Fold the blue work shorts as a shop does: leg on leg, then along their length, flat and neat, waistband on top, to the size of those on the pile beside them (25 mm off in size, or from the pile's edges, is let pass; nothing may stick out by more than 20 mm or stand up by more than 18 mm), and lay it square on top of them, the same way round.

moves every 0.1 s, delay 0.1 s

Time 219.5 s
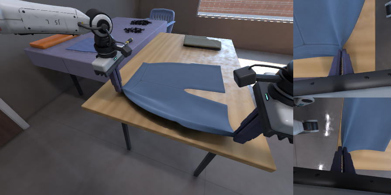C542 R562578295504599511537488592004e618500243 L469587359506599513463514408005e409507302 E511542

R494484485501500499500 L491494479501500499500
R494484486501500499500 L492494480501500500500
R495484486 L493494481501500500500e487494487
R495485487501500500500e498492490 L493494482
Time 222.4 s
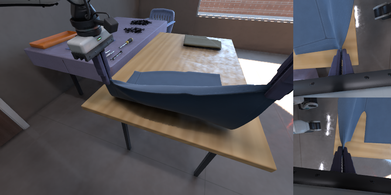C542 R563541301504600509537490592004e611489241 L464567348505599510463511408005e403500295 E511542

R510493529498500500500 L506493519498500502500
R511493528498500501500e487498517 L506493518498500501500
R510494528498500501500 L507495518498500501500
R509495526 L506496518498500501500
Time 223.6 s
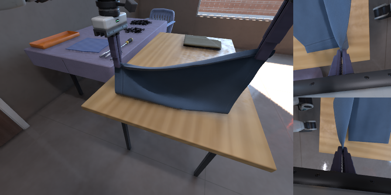C542 R573535329501600501537498593004e597491261 L471562368500600500463500407005e429503306 E511542

hold
L500500499
R500500498 L500500498 B501500500
R500500497 L500500497 B503500501
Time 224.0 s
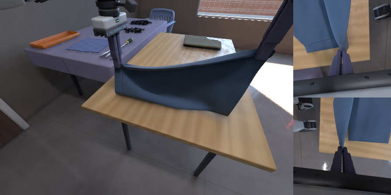C542 R573536329501600501537498593004e597491261 L471562367500600500463500407005e428503306 E511542

R500499497 L499500497 B504500501
R499499496 L499500496 B505500501
R499500493 L499500494 B506500501
R500500492 L500500493 B507500502
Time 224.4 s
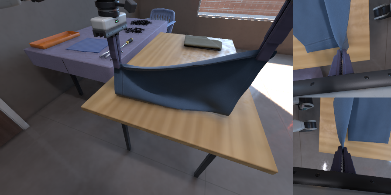C542 R573536328501600501537498593004e598491260 L471562366500600500463500407005e427502305 E511542

R500500492500501500500 L500500493 B507500502
R499499491 L500500492 B508500502
R499499489 L500499490499501500500 B510500502
R500500489 L499499490 B511500503
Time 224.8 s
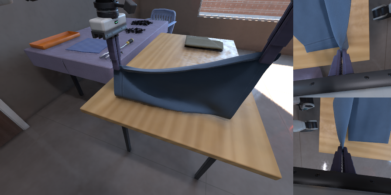C542 R573536324501600502538498593004e601491257 L471562363500600500463500407005e424501304 E511542

R500500488 L499500490 B511500503
R499500486e506497489 L500500488 B512500503
R500500485499501500500 L500500487500501500500 B513500503
R500500486 L500500488 B514500503
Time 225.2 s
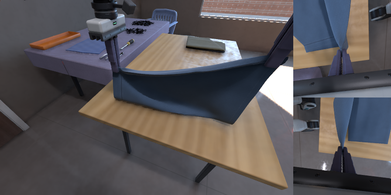C542 R573535319501600502538498593004e604490254 L471562359500600500462500407005e420500303 E511542

R499500485 L500500487 B514500503
R499499483500501501500 L500500486e493494494 B515500504
R499499483 L500500485500501500500 B515500504
R499500483 L500500485 B516500504
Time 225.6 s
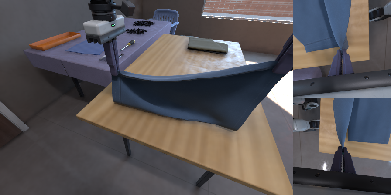C542 R572535312501600502539498592004e608490248 L471562352500600500461500408005e417498300 E511542

R499500483 L500500485 B516500504
R500499482500501500500 L500500485499501500500 B516500504
R500500481 L500500485 B517500504
R499500481499501500500 L500499484 B517500504
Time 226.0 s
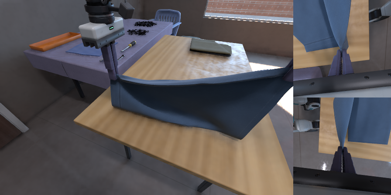C542 R572535304500600502540498592004e611490243 L471562345500600500460500408005e412497298 E511542

R499500482e505499488 L500500484 B517500504
R499499482e505499487 L500500484500501500500 B516500504
R499499482500501500500 L500499484 B516500504
R499500482 L500500485499501501500 B517500504
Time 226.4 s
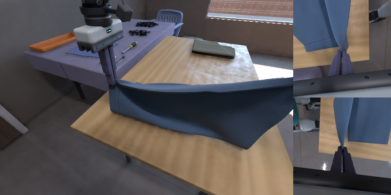C542 R572535296500600502541498591004e614490237 L471562338501600501459501409005e409496295 E511542

R499500482 L500500485499501501500 B517500504
R500500483499501500500 L500500485 B516500504
R499499483 L500499485500501500500e495496494 B515500503
R499500483500501500500 L500500486e496496494 B515500503
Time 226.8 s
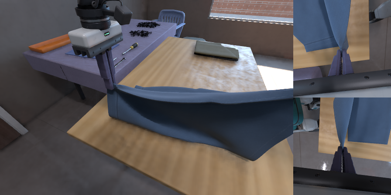C542 R571535288501600501542498591004e617492232 L471562332500600500458500409005e406495293 E511542

R499500484 L500500487e496498496 B515501504
R499499485 L499500487e496498496 B514501504
R498499485 L499500488499501500500 B513500503
R500500485499501500500 L501500488 B513499503
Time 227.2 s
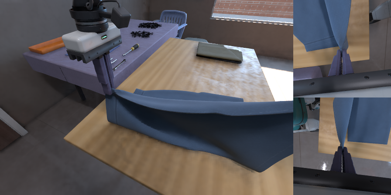C542 R571535281501600502543498590004e619493228 L471562325500600500457500410005e404494291 E511542

R501500487 L501499489500501500500 B512500503
R499500488 L500500490 B511500503
R498499488500501500500 L499500491 B510500502
R500500490e501499491 L500500491 B509500502
